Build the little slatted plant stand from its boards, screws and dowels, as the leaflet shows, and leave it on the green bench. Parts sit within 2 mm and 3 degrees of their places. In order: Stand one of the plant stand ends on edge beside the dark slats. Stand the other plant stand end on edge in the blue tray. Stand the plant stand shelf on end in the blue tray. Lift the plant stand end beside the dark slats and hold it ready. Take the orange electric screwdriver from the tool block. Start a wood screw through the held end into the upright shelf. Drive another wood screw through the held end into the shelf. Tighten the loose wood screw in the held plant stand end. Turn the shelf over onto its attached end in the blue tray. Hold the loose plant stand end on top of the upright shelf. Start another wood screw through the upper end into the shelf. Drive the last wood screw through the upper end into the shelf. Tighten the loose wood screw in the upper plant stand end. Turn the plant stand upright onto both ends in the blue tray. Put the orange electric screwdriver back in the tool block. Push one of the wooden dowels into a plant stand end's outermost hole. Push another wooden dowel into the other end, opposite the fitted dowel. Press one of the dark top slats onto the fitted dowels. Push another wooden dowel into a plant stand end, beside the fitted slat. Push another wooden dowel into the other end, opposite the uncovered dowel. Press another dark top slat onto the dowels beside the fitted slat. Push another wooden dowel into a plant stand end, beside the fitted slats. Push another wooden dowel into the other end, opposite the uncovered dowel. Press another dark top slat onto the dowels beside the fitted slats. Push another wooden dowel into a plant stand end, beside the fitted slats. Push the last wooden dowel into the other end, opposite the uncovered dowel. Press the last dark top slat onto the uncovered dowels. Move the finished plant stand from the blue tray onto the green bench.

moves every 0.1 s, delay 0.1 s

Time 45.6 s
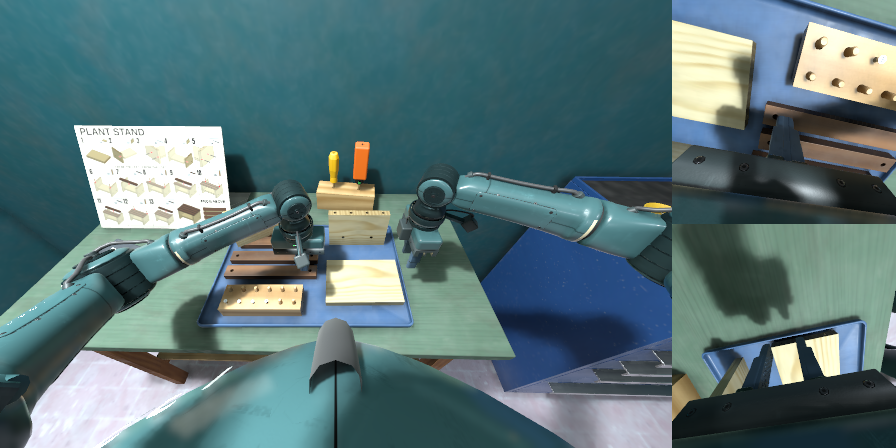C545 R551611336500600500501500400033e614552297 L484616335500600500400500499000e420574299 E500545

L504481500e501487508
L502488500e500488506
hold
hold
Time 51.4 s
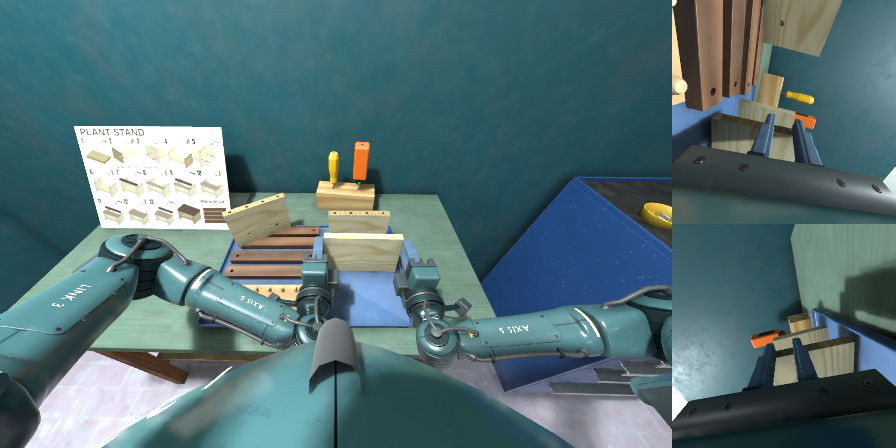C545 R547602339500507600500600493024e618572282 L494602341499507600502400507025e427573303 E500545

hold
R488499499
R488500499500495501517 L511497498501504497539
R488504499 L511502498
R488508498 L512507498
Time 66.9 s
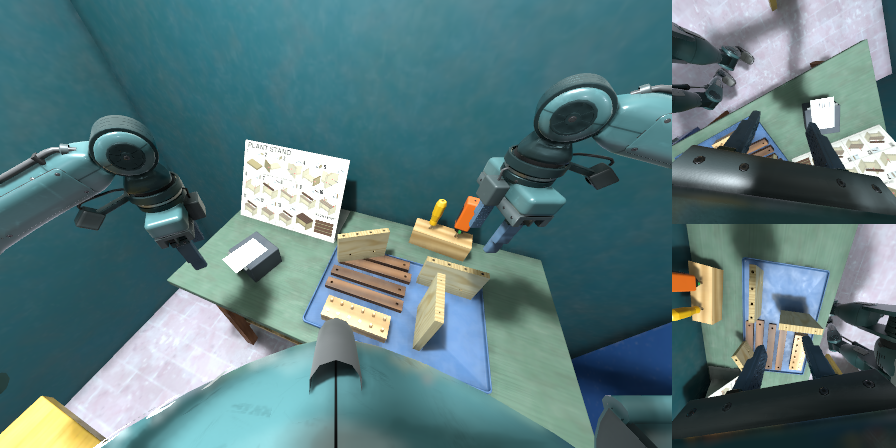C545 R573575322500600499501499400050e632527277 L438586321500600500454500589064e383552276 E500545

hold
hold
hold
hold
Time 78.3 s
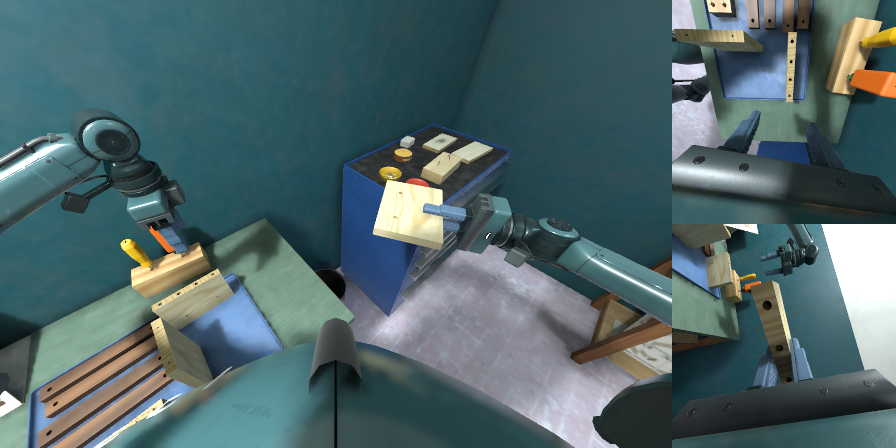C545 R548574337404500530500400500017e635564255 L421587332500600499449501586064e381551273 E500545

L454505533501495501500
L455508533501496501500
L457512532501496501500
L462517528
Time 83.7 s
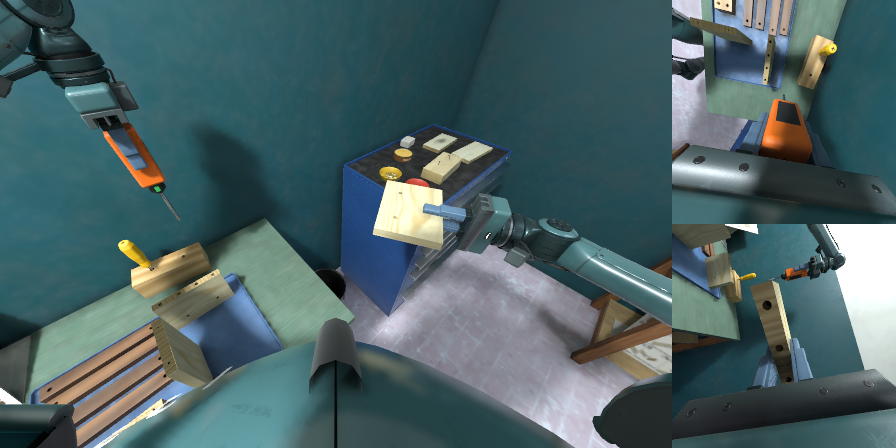C545 R548574337404500529500400500017e635564255 L418552345499600500434499575042e387525284 E500545

L560494475499496499500e507477502
L558495475500496499500e511486509
L556495477500497499500e514490513
L551496479500497499500e516491515
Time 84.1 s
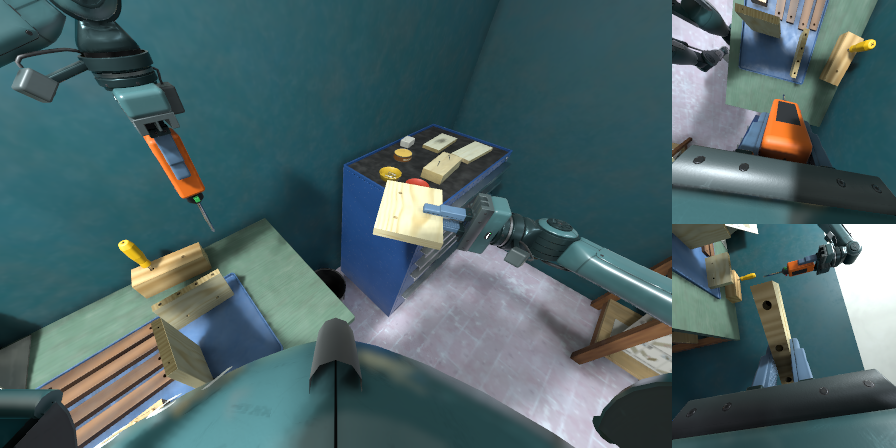C545 R548574337404500530500400500017e635564255 L440550336499600500430499572042e390519285 E500545

L539496484500497499500e514494513
L526497490e511495509
L513499495e506498505
Le502499502
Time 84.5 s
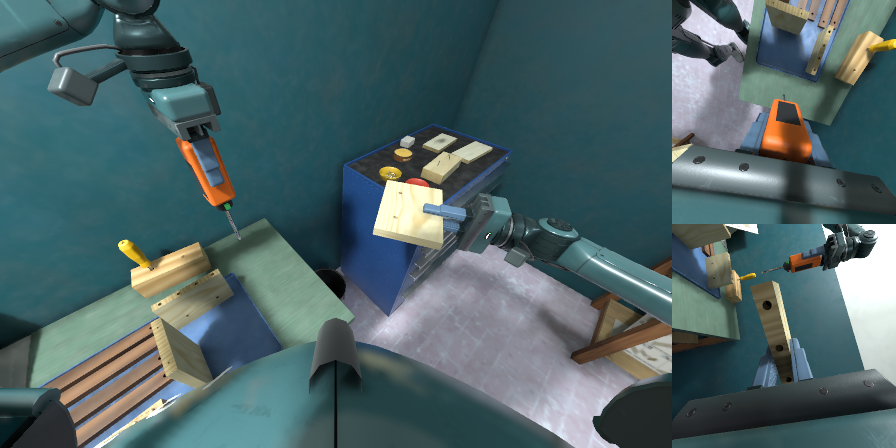C545 R548574337404500530500400500017e635564255 L455548330499600500428500570042e396515291 E500545

L501500500
hold
hold
hold
B500501503
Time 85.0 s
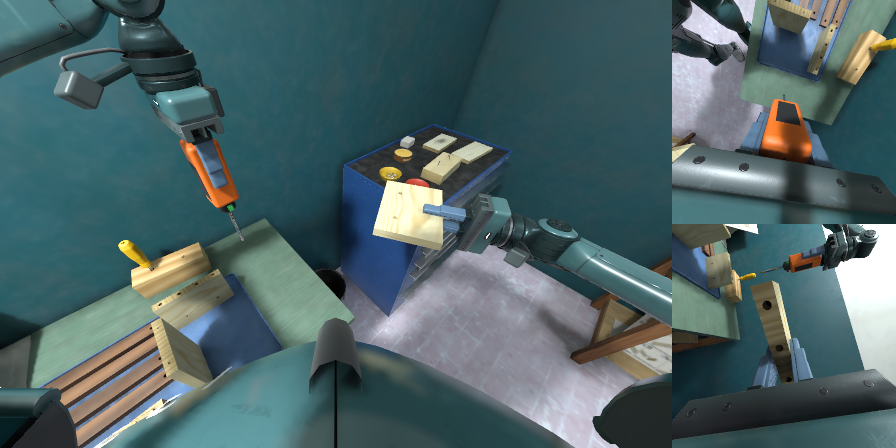C545 R548574337404500530500400500017e635564255 L455549330500600500428500570042e396516291 E500545

B499502511
B497503523
B496505535
B495506546
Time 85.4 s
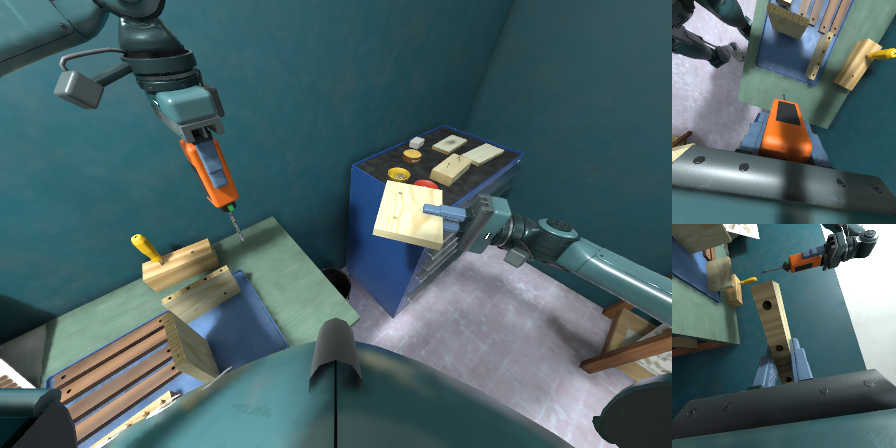C545 R548574337404499529501400500017e634564255 L455549330500600500428500570042e396516291 E500545

B494507555
B493509562
L500498499 B493510569
B492510573
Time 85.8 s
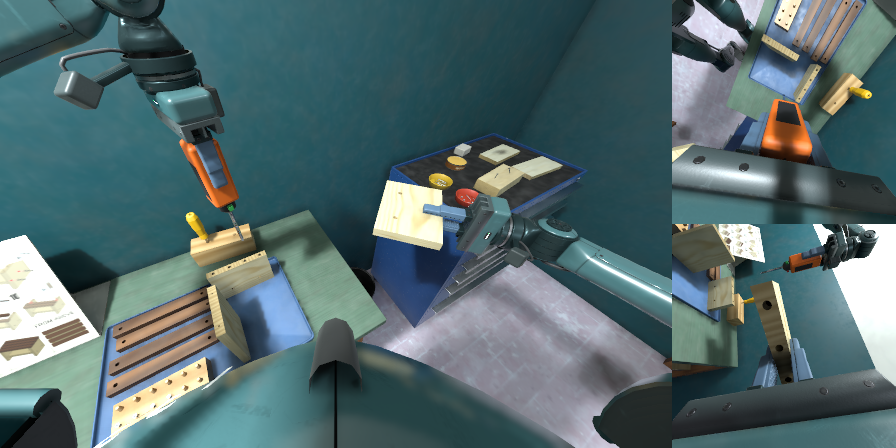C545 R548574337404499529501400500017e636564252 L455549330500600500428500570042e398516294 E500545

B491510576
B491510576
B492510574
B493510571
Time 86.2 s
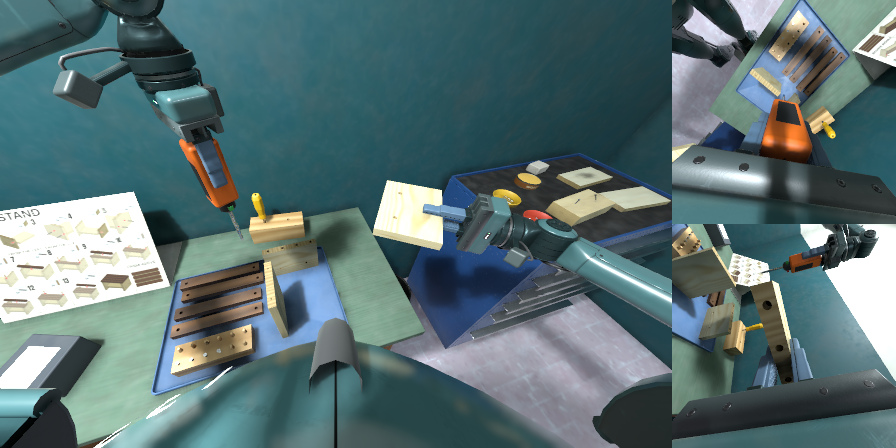C545 R548574337404500529500400500017e636564252 L455549330500600500428500570042e399516295 E500545

B493509566
B493508558
B494506549
B496505540
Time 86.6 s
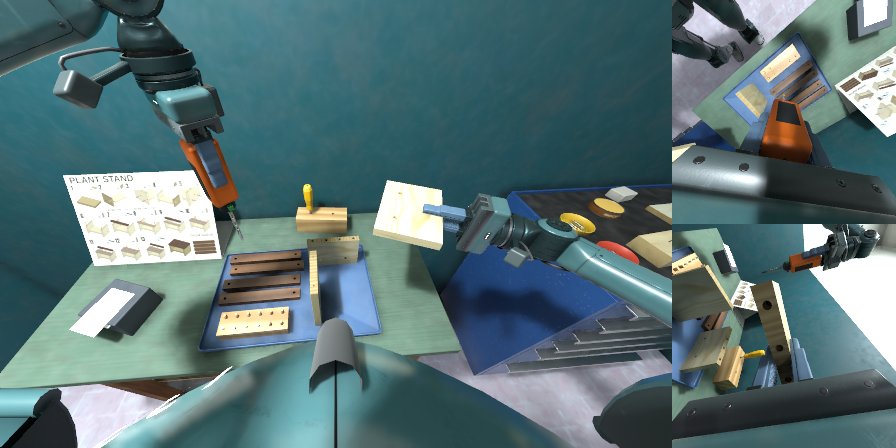C545 R548574337404500529500400500017e636564253 L455549330500600500428500570042e398516293 E500545

B498504529
B499503517
hold
hold
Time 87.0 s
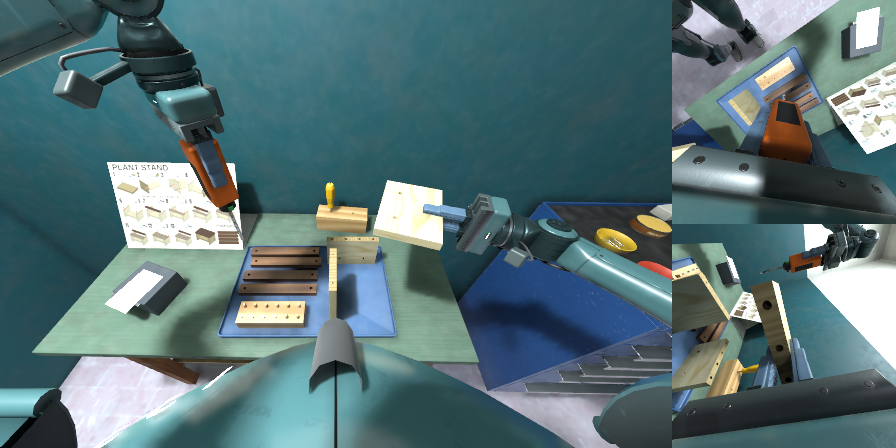C545 R548574337404500530500400500017e635564254 L455549330500600500428500570042e397516291 E500545

hold
hold
hold
hold
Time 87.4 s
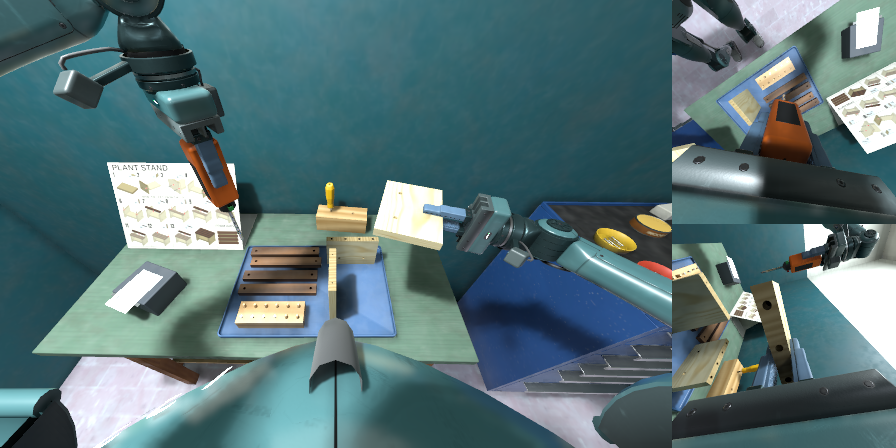C545 R548574337404500530500400500017e635564255 L455549330500600500428500570042e396516291 E500545

hold
R495511498500497500500e494513502 L502509497
R490524495500493500500e486529504 L503520494
R484538493500490501500e476543506 L504533491
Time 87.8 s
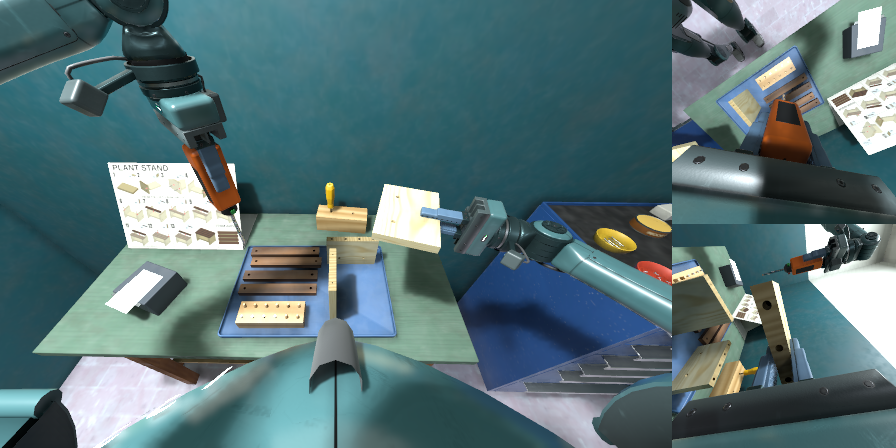C545 R547578336403500526500400500017e634566255 L456552329500600500428500570042e396516291 E500545

R481548492500487501500e468549508 L506541488
R479551491500487500500e467541512 L508547486
R480548491500487500500 L508550485
R485537493500490500500 L508552484
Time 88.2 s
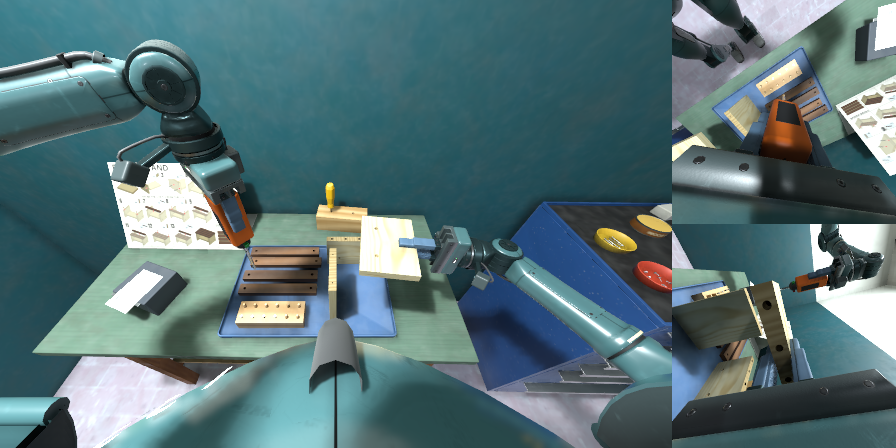C545 R539598333400499507501400500017e621585259 L459571324499600500428500570042e393523290 E500545

R490524495500494500500 L508551485500499499500
R495512497500497499500 L507546486
L506539487e501515502
L505529491e501510502
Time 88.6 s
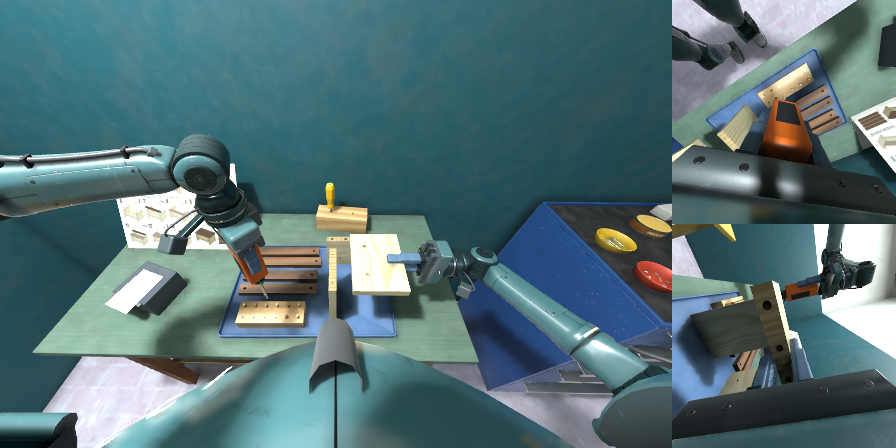C545 R535608331400500499500400500017e615590263 L462593318500600500428500569042e393533291 E500545

L504519494e501507502
L502508497
hold
L500499500
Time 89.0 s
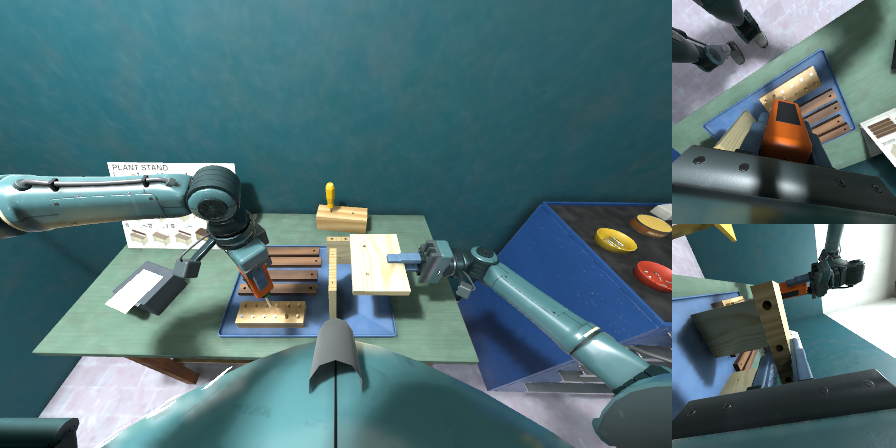C545 R535607331400500499500400500017e615590263 L463600316500600500428500569042e393537292 E500545

hold
L500500500
L501507499
L502514498
L501515498
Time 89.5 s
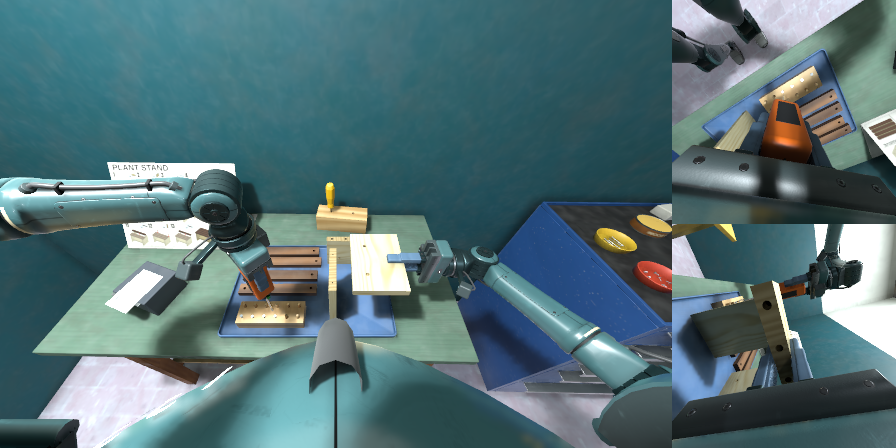C545 R535607331400500499500400500017e615590263 L463604316500600500428500569042e394538292 E500545

L501512498
L500510499
L500508500
hold
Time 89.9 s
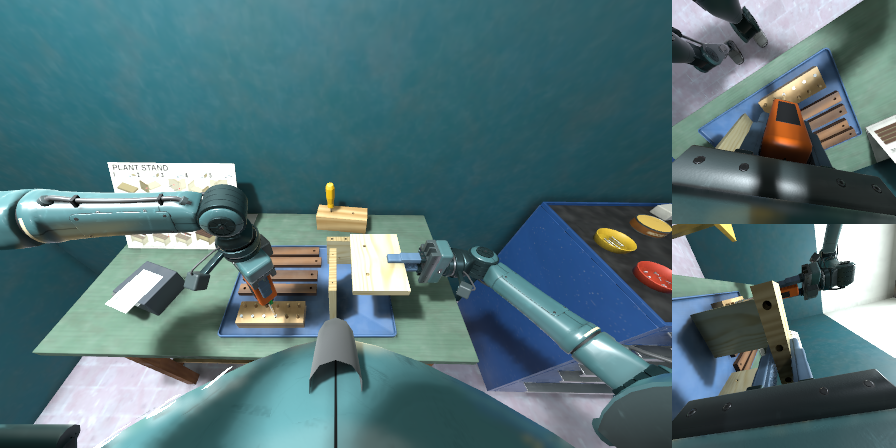C545 R535607331400500499500400500017e615590263 L464608316500600500428500569042e394540293 E500545

hold
hold
L500503500
hold
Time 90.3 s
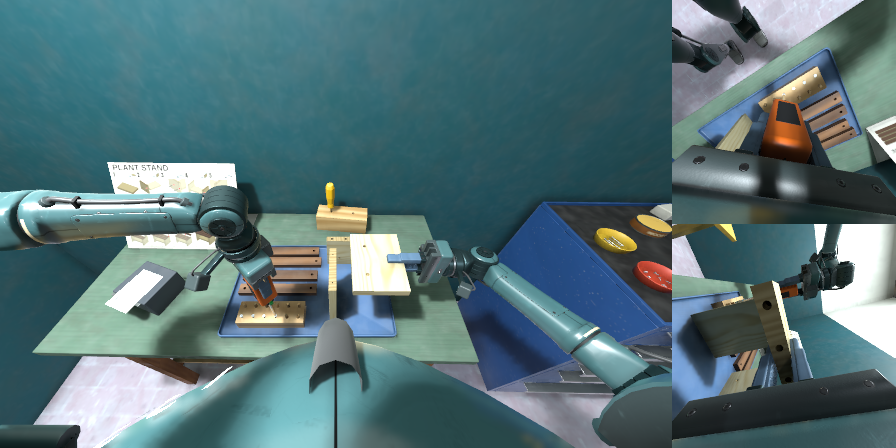C545 R535607331400500499500400500017e615590263 L464608316500600500428500569042e394541293 E500545

hold
hold
hold
hold
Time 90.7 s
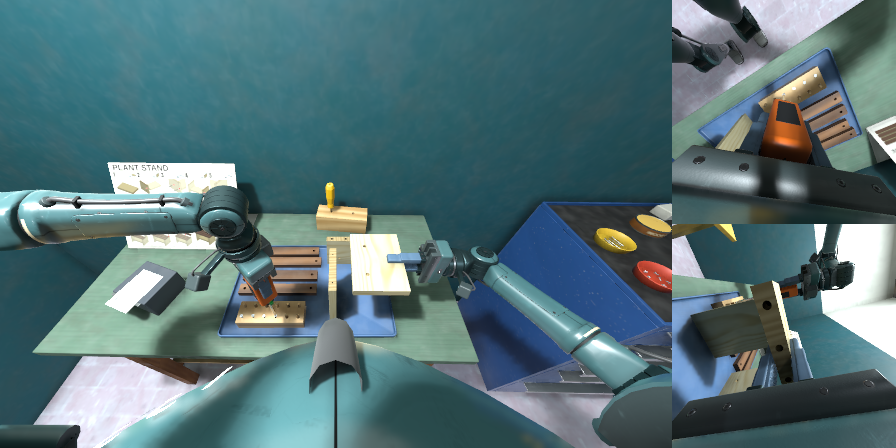C545 R535607331400500499500400500017e615590263 L464608316500600500428500569042e394541293 E500545

hold
hold
hold
hold
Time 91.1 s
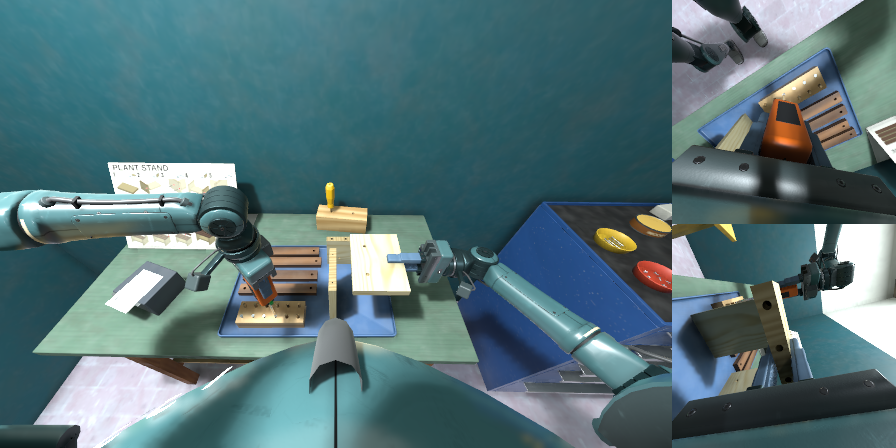C545 R535607331400500499500400500017e615590263 L464608316500600500428500569042e394541293 E500545

hold
hold
L499493500
L499481500
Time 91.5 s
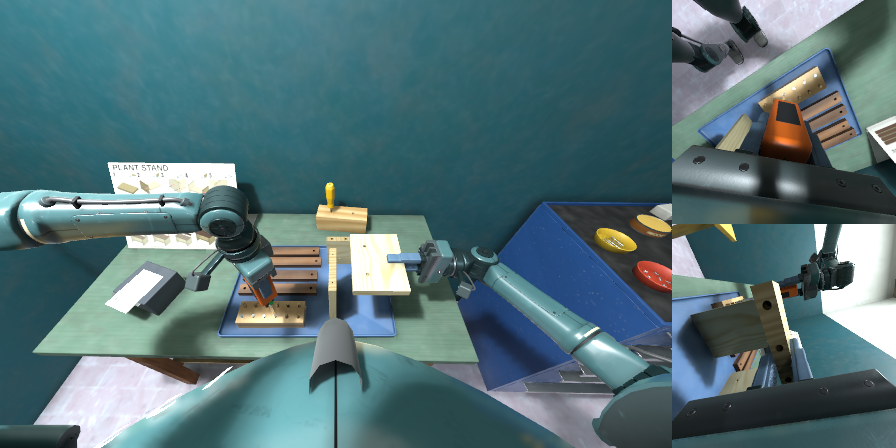C545 R535607331400500499500400500017e615590263 L464608315500600500428500569042e394541293 E500545

L501470500
L501465500
L503459502e502478501
L505452504
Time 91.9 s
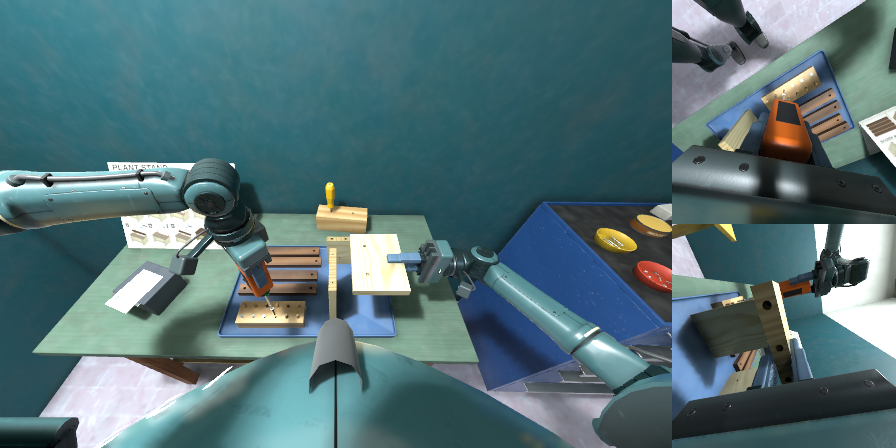C545 R535607331400500499500400500017e615590263 L464595315500600500428500569042e393536292 E500545

L507447505
L508444505
L511444506
L515446509500500501500
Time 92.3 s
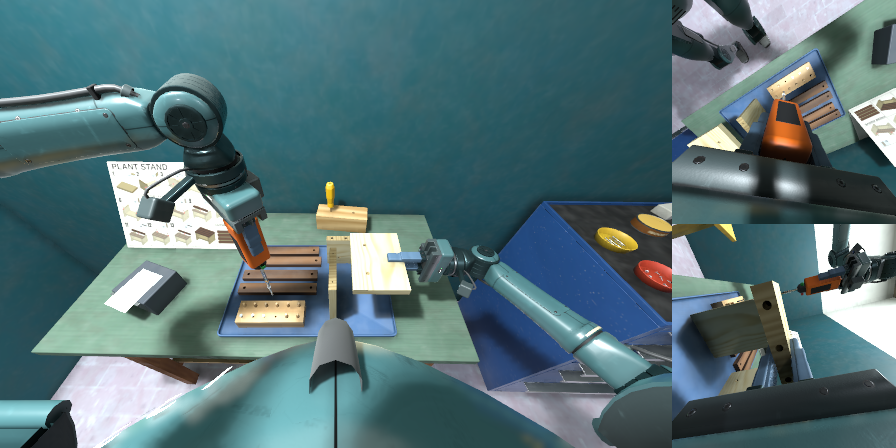C545 R535606331400500499500400500017e615590263 L468568318500600500428500569042e398522295 E500545

L526456516e529474517
L537468523e538477521
L544482528
R500500500 L547492530
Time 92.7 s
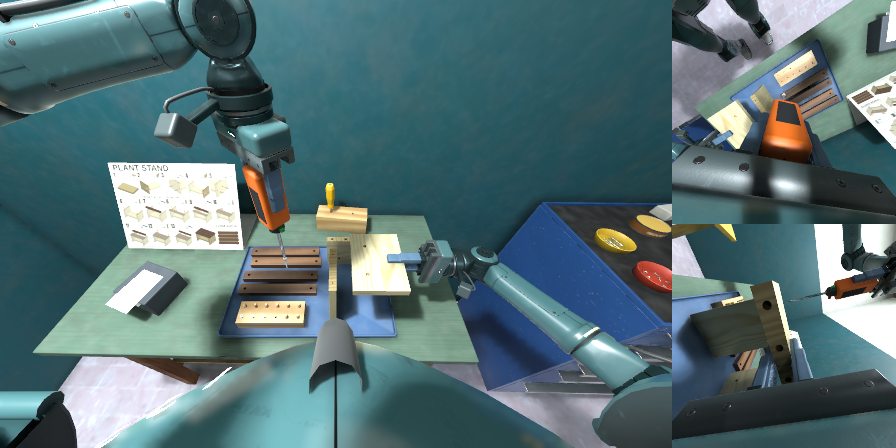C545 R535607331400500499500400500017e615590263 L482554328499600499428500569042e414514304 E500545

L545498528
L539499525
L529500519
L520500513
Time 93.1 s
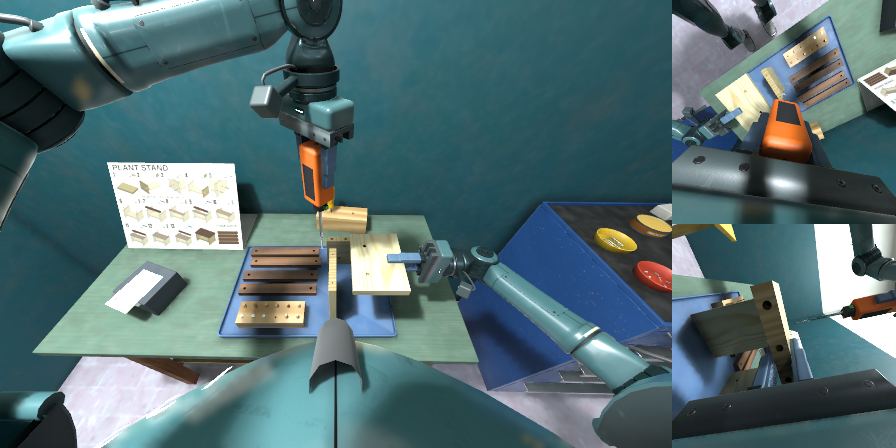C545 R535607331400500499500400500017e615590263 L498553338499600499428500569042e429513309 E500545

L510500506
hold
L499499500
hold
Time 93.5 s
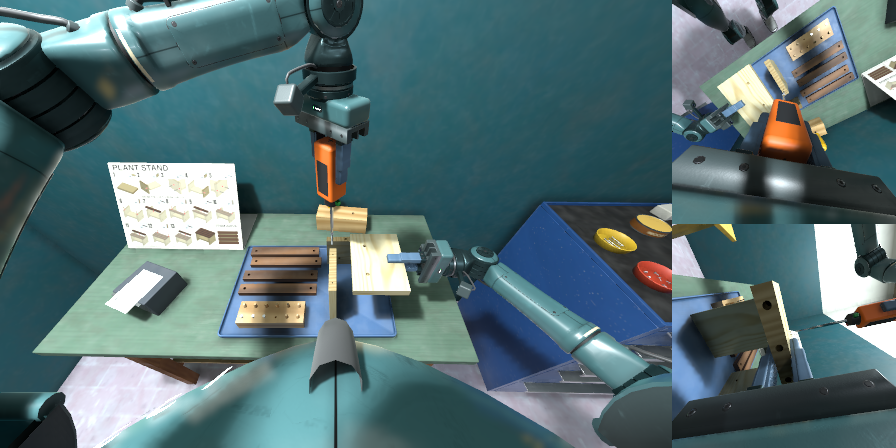C545 R535607331400500499500400500017e615590263 L502553340499600500428500569042e435513311 E500545

R498500500
R489500499
R477499498
R467499498
